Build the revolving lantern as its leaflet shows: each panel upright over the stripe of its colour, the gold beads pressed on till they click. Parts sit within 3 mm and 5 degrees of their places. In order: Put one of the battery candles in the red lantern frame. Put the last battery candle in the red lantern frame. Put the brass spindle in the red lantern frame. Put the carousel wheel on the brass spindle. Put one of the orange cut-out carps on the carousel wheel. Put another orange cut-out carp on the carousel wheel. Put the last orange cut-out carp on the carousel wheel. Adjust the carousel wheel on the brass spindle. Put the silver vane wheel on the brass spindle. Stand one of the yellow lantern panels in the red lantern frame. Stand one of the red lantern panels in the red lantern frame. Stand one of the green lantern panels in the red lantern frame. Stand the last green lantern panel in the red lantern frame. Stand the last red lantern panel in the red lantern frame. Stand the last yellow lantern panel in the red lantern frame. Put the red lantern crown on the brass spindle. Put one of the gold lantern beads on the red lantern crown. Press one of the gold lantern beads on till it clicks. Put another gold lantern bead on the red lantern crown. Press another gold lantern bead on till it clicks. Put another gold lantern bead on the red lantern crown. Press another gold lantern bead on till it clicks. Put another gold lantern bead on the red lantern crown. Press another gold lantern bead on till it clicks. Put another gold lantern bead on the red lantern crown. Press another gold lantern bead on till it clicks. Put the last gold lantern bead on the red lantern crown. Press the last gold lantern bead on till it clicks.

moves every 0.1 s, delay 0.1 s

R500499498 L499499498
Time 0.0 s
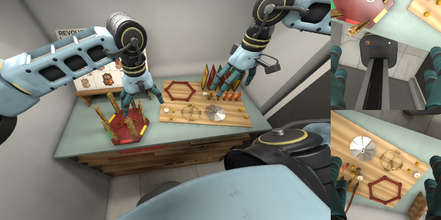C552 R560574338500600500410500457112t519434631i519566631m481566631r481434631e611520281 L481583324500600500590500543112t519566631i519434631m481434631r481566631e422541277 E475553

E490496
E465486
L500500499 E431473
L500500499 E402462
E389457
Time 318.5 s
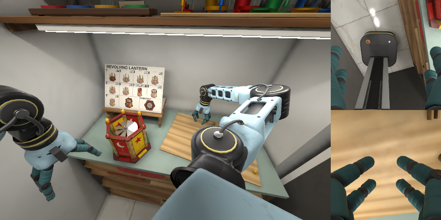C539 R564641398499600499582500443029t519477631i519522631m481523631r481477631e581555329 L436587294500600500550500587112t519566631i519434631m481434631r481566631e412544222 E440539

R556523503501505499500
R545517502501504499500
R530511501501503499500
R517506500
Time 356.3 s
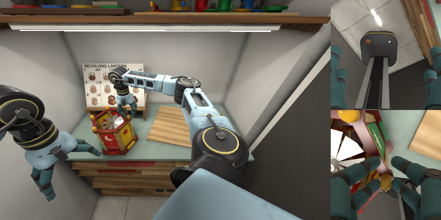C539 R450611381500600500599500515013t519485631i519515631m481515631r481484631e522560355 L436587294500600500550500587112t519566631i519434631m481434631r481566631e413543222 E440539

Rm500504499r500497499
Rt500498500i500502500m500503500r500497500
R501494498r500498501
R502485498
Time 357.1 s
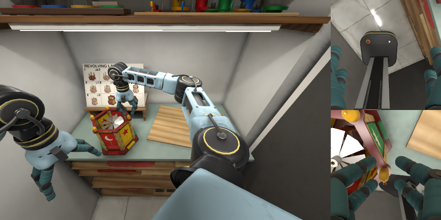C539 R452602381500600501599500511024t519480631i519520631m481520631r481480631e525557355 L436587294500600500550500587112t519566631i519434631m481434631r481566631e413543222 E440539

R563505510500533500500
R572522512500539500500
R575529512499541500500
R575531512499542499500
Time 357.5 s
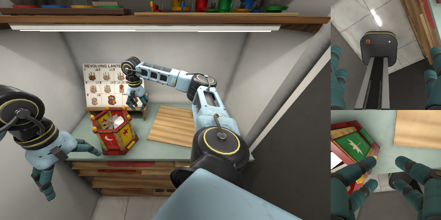C539 R470603385499600501597501477024t519480631i519520631m481520631r481480631e543557353 L436587294500600500550500587112t519566631i519434631m481434631r481566631e413543222 E440539

R575531512499541499500
R575532512500541499500
R575532512500541500500
R576532512500541500500e543494476
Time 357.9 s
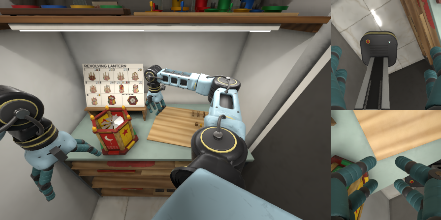C539 R493614389500600500578500437024t519480631i519520631m481520631r481480631e560556347 L436587294500600500550500587112t519566631i519434631m481434631r481566631e413544222 E440539

R576532512500542500500e537496476
R576532512500542500500
R575532511500541499500
R575532512500541499500
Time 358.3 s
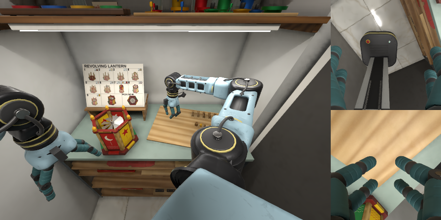C539 R516624393499600500542500409024t519480631i519520631m481520631r481480631e571554339 L436587294500600500550500587112t519566631i519434631m481434631r481566631e412544222 E440539

R575532512500541499500
R576532512501541500500
R576531512501541500500e510500490
R576531512501541500500e506503494
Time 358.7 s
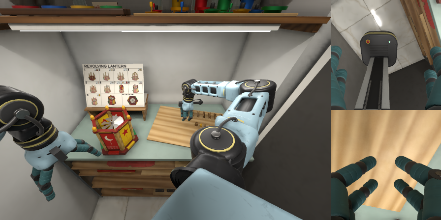C539 R539635398500600500499500400024t519480631i519520631m481520631r481480631e576553335 L436587294500600500550500587112t519566631i519434631m481434631r481566631e412544222 E440539

R573530512501540499500e501507500
R567529511501537499500e497510505
R556526509501531499500
R541523506501522499500
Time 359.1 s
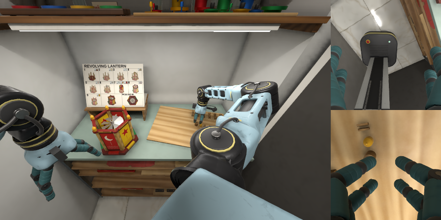C539 R561644402500600500458500409024t519480631i519520631m481520631r481480631e576555335 L436587294500600500550500587112t519566631i519434631m481434631r481566631e412544222 E440539

R526518504501514499500
R514510501
R506504500
hold
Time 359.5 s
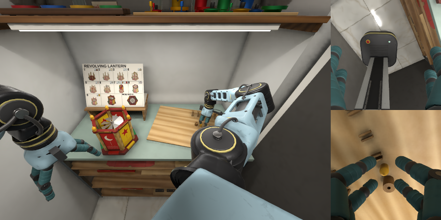C539 R570650404500600500444500417024t519480631i519520631m481520631r481480631e574557336 L436587294500600500550500587112t519566631i519434631m481434631r481566631e412544222 E440539

hold
hold
R499508498500501500500
R498517498
R498524499
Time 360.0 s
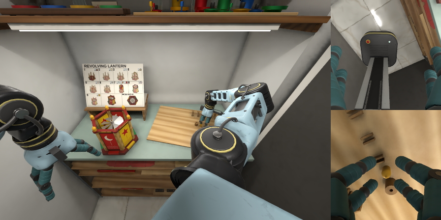C539 R570651404500600500443500418024t519480631i519520631m481520631r481480631e573557337 L436587294500600500550500587112t519566631i519434631m481434631r481566631e412544222 E440539

R499525499500500501500
R500518499
hold
hold
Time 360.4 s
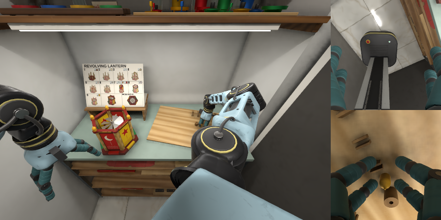C539 R570659404499600500443500418024t519480631i519520631m481520631r481480631e569560340 L436587294500600500550500587112t519566631i519434631m481434631r481566631e412543221 E440539

Rt500505500i500496500m500496500r500505500
hold
Ri500495500m500496500
Rt500503499i500496499m500496499r500504499
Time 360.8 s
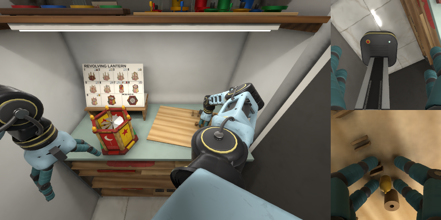C539 R570659404499600500443500418017t519484631i519517631m481517631r481484631e569560341 L436587294500600500550500587112t519566631i519434631m481434631r481566631e412544222 E440539

Rt500508497i500490496m500490496r500511496
R500494498t500501500i500499500m500499500r500501500
R500489498m500499501
R500483498i500504502
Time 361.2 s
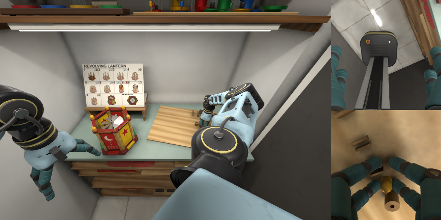C539 R570659404499600500443500418009t519487631i519512629m481516630r481485631e570559340 L436587294500600500550500587112t519566631i519434631m481434631r481566631e412544221 E440539

R500480498t500499500
R500479498
R500480499m500498500
R500485499
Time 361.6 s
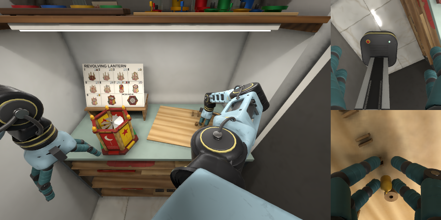C539 R570653404500600500443500418013t519485631i519514631m481516632r481484631e573557338 L436587294500600500550500587112t519566631i519434631m481434631r481566631e412544222 E440539

hold
Rm500498499
hold
Rr500502499
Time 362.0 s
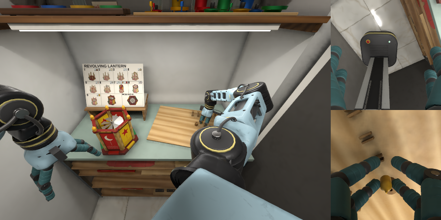C539 R570650404500600500443500418013t519485631i519515631m481515632r481484631e573556337 L436587294500600500550500587112t519566631i519434631m481434631r481566631e412544222 E440539

Rm500498499
R499498498
R492495495500499500500
R482491491500498500500
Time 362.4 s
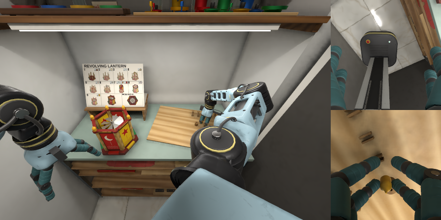C539 R570650404499600500443500418013t519485631i519515631m481515631r481484631e574556337 L436587294500600500550500587112t519566631i519434631m481434631r481566631e412544222 E440539

R467486486500495500500r500503499
R455482481500494500500m500497499
R445479478500492500500
R439477475500491500500r500503500e505494495
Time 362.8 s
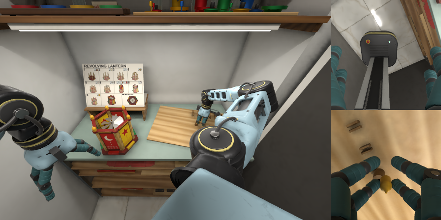C539 R560646400500600500447500415013t519485631i519515631m481515631r481485631e576553334 L436587294500600500550500587112t519566631i519434631m481434631r481566631e412544222 E440539

R436475474500491501500
R435475474500491501500
R435475474499491501500
R434475474499490501500r500504499
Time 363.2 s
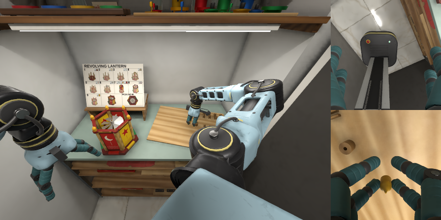C539 R540639392500600501456500410013t519485631i519515631m481515631r481485632e577551333 L436587294500600500550500587112t519566631i519434631m481434631r481566631e412544222 E440539

R434475473499490501500
R433475473499490501500
R434475473500491501500
R434475473500491501500r500504498
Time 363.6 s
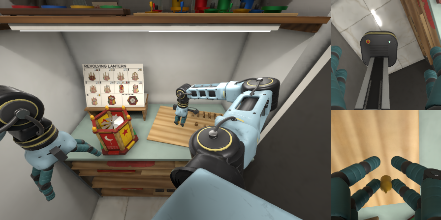C539 R519632384499600500465500406013t519485631i519515631m481515631r481485632e574551337 L436587294500600500550500587112t519566631i519434631m481434631r481566631e412544222 E440539

R435475474500491501500
R435475474499491501500
R434476474499491501500
R434476473499491501500
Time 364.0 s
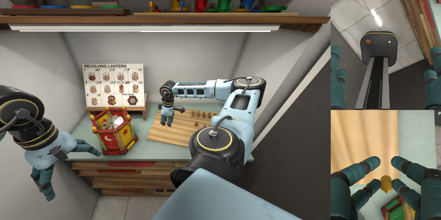C539 R499624377499600500474500403013t519485631i519515631m481515631r481485631e565554344 L436587294500600500550500587112t519566631i519434631m481434631r481566631e412544222 E440539

R434476473500490501500
R435475473500490501500r500503499
R435475473500490501500
R435475473500491501500m500496499e444508519
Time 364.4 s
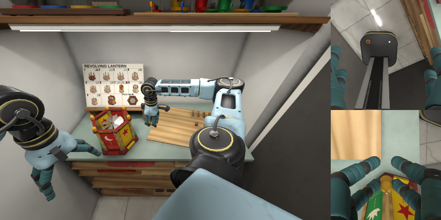C539 R479617369499600499484499401013t519485631i519515631m481515631r481485631e552558351 L436587294500600500550500587112t519566631i519434631m481434631r481566631e413544222 E440539

R434475473500491501500e440504516
R435475473500491501500
R438476475500491501500
R444480476500492501500
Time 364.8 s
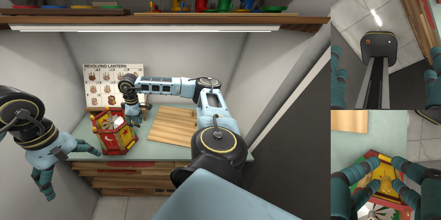C539 R458610361498600499494499400013t519485631i519515631m481515631r481485631e533559355 L436587294500600500550500587112t519566631i519434631m481434631r481566631e413544222 E440539

R455489481500494501500
R467498485500495501500
R480502491
R490502494
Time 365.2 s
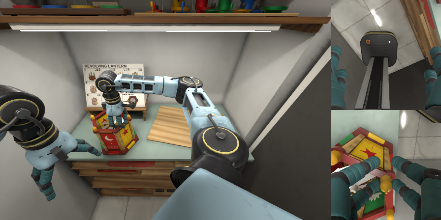C539 R445606355498600498501498400013t519485631i519515631m481515631r481485631e521559355 L436587294500600500550500587112t519566631i519434631m481434631r481566631e413543222 E440539

hold
R500500498501500500500
hold
hold
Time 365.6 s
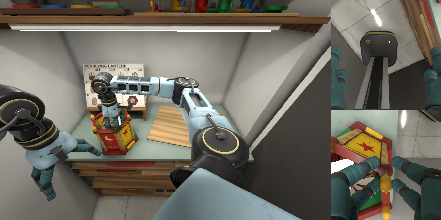C539 R443607355498600499502499400013t519485631i519515631m481515631r481485631e520560355 L436587294500600500550500587112t519566631i519434631m481434631r481566631e413543222 E440539

hold
R501502498499500501500
R502504498m500496498
R502507498499500502500
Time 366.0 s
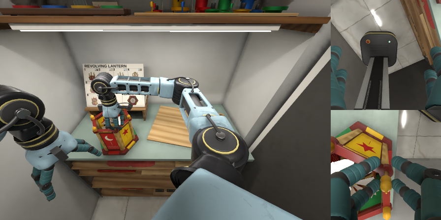C539 R443608355498600498502498400013t519485631i519515631m481515631r481485631e521560355 L436587294500600500550500587112t519566631i519434631m481434631r481566631e413544222 E440539

R502508498
R501508498m500496499
R501508498500500500500t500495500i500505500m500501499r500499499
Rm500502499r500498499
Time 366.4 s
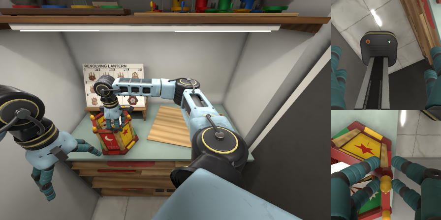C539 R443610354497600498502498400015t519484631i519515631m481515631r481485631e522561355 L436587294500600500550500587112t519566631i519434631m481434631r481566631e413544222 E440539

Rm500503499r500497499
Rm500503500r500497500
R500498499m500503501
R500490499501500498500r500498501
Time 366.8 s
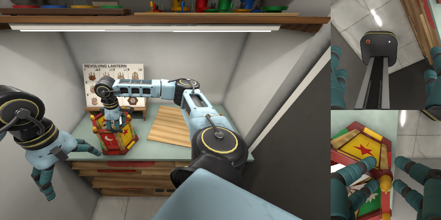C539 R443611354497600498502498400023t519480631i519519631m481518630r481482630e522561355 L436587294500600500550500587112t519566631i519434631m481434631r481566631e413544222 E440539

R500483498502500497500t500505500i500496500m500497501r500503501
R500483498503500497500
R500489498502500498500t500505500i500496500m500496500r500505500
Rt500505500i500496500m500495500r500505500
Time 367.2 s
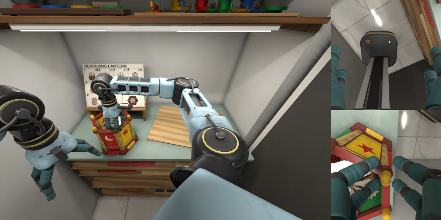C539 R443607354499600500502500400015t519485631i519516631m481516631r481484631e520560355 L436587294500600500550500587112t519566631i519434631m481434631r481566631e413543222 E440539

Rt500505500i500496500m500495500r500505500
Rt500504500i500496500m500495500r500505500
Ri500496500
Rt500504498i500493497m500493497r500507497
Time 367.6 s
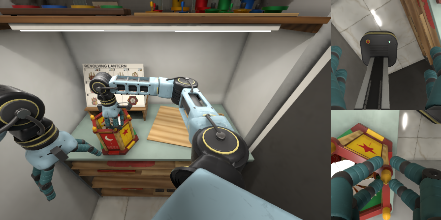C539 R443607354500600500502500400006t519490631i519512631m481511631r481489631e520560355 L436587294500600500550500587112t519566631i519434631m481434631r481566631e413543222 E440539

Rt500501500i500498500m500499500r500501500
R501503498
R501507498
R501511498
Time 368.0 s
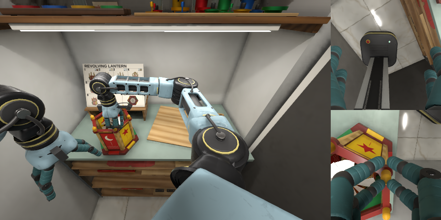C539 R443607354500600500502500400003t519491631i519510631m481509631r481491631e520560355 L436587294500600500550500587112t519566631i519434631m481434631r481566631e413543222 E440539

R500513499
R500515499
R501517499
R501516499
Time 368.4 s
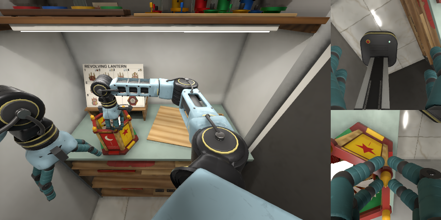C539 R442609355498600501502501400003t519491631i519510631m481511630r481488631e519561356 L436587294500600500550500587112t519566631i519434631m481434631r481566631e412544223 E440539

R501514499r500503500
R501504500m500499501
R501495500t500492500i500507500m500506502r500497501
R501493500t500490500i500510500m500511502r500492501
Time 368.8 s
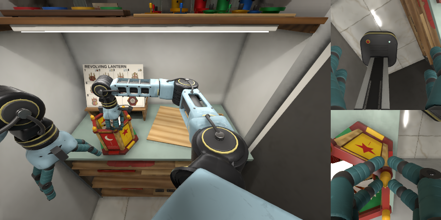C539 R442609355498600500502501400005t519489631i519511631m481511631r481488631e520560356 L436587295500600500550500587112t519566631i519434631m481434631r481566631e412544223 E440539

R501494499t500491500m500512501r500491501
Ri500505500m500510500
Rm500503500r500498500
Rm500499499
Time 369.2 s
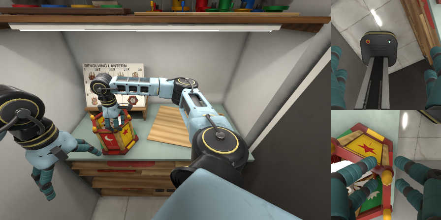C539 R443607354500600500502500400022t519481631i519519631m481523632r481480632e520560355 L436587294500600500550500587112t519566631i519434631m481434631r481566631e413543222 E440539

R500500498m500497499
R500508499
R500514499
R501514498m500499500
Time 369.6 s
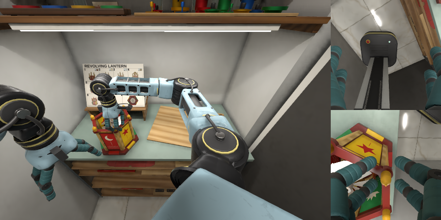C539 R443609354500600500502500400023t519480631i519519631m481520631r481480632e520560355 L436587294500600500550500587112t519566631i519434631m481434631r481566631e413543222 E440539

R501508498
hold
hold
Rt500505500i500495500m500496500r500505499
hold
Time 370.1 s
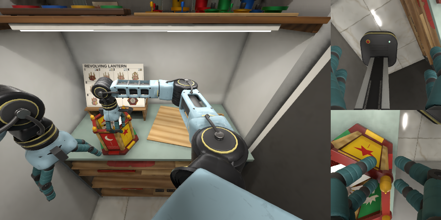C539 R443611354500600500502500400023t519481631i519519631m481519631r481480631e520561355 L436587294500600500550500587112t519566631i519434631m481434631r481566631e413543222 E440539

Rt500502500i500498500m500498500r500502500
Rt500505498i500492497m500491497r500510497
Rt500510495i500484493m500483493r500518493
R500497499t500512495i500482492m500481492r500520491
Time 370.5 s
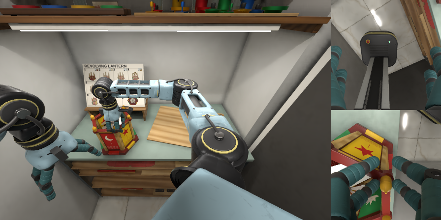C539 R443611354500600500502500400010t519486630i519513630m481515630r481485631e520561355 L436587294500600500550500587112t519566631i519434631m481434631r481566631e413543222 E440539

R500495498t500507497i500488495m500484493r500517492
Rt500493504i500510505m500501501r500499501
hold
Rt500494503m500500501r500499501
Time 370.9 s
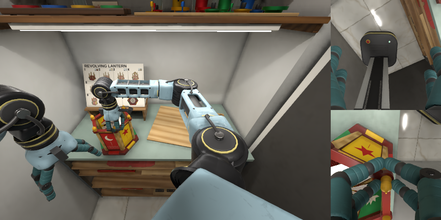C539 R443611354500600500502500400002t519489629i519507628m481516631r481485631e520561354 L436587294500600500550500587112t519566631i519434631m481434631r481566631e413543222 E440539

hold
Ri500502500
Rr500502499
Rt500494500i500506500m500505500r500497499
Rm500505499r500496499
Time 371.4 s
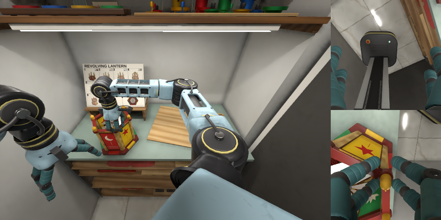C539 R443610354500600500502500400013t519485631i519515631m481516632r481484632e520561355 L436587294500600500550500587112t519566631i519434631m481434631r481566631e413543222 E440539

Rr500496499
hold
R501497499r500499500
R503489498
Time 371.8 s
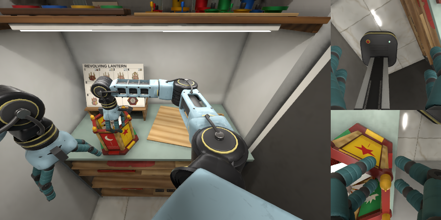C539 R443610354500600500502500400024t519480631i519520631m481520631r481480631e520561355 L436587294500600500550500587112t519566631i519434631m481434631r481566631e413543222 E440539

R506478494
R517467485m500499500
R529460475t500494500i500506500m500506500r500494500
R538458468t500492500i500508500m500507500r500492500
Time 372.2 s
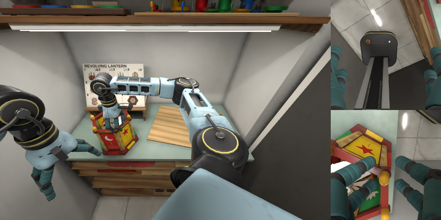C539 R446604352500600500502500400025t519479631i519520631m481520631r481479631e523559355 L436587294500600500550500587112t519566631i519434631m481434631r481566631e413543222 E440539

R542459466r500493500
R537466470t500497500m500504500
R529474476
R518484484
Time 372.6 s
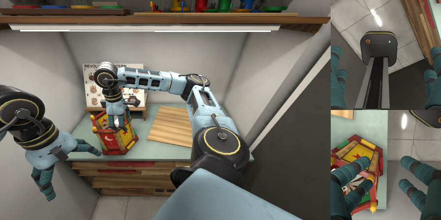C539 R457592343499600501502501400039t519472631i519528631m481527631r481472631e531556355 L436587294500600500550500587112t519566631i519434631m481434631r481566631e413544222 E440539

hold
hold
hold
hold
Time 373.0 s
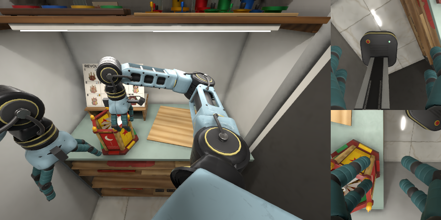C539 R461589340499600500502500400040t519472631i519528631m481528631r481472631e533555355 L436587294500600500550500587112t519566631i519434631m481434631r481566631e413544222 E440539

hold
hold
hold
hold
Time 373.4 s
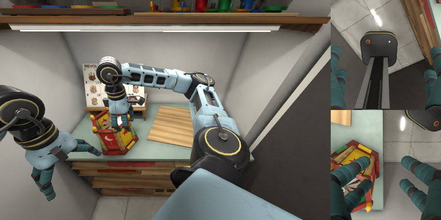C539 R461589340500600500502500400040t519472631i519528631m481528631r481472631e533555355 L436587294500600500550500587112t519566631i519434631m481434631r481566631e413544222 E440539

hold
hold
hold
hold
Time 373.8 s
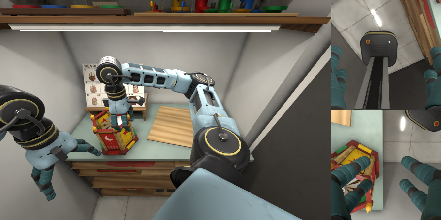C539 R461589340500600500502500400040t519472631i519528631m481528631r481472631e533555355 L436587294500600500550500587112t519566631i519434631m481434631r481566631e413544222 E440539

done
